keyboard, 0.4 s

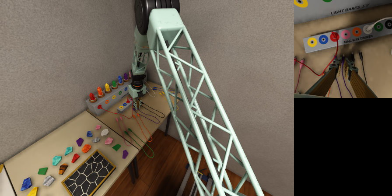R -88 749 775, -6 100 8, 84 0 54, 11. Base. Head -2 40. Camera 774, 0 64 77, 100 0 0

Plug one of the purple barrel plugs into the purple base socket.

> r6 w2 x11
